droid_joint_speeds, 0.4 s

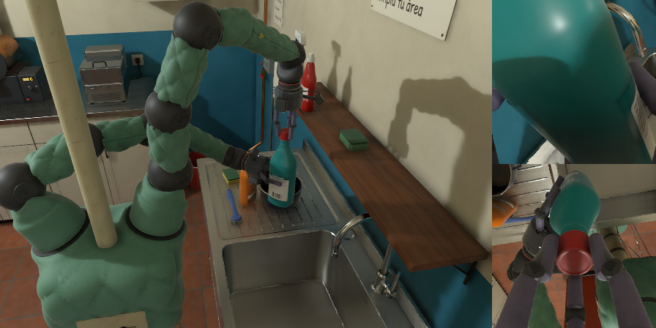R joints 58 -18 12 107 -12 62 -166, 197 -545 1409, 0 0 -100, -93 -38 0, 34. L joints -55 91 13 44 91 72 46, 197 -564 1237, -68 -73 0, -73 68 0, 96. Torso joints 513. Camera -785 -225 1970, 82 -16 -55, -19 -98 0

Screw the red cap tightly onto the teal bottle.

[0.02, 0.01, 0.04, 0.03, 0.00, -0.08, 0.00, 0.80, 0.00, 0.00, 0.00, 0.00, 0.00, 0.00, 0.00, 0.35, 0.000]
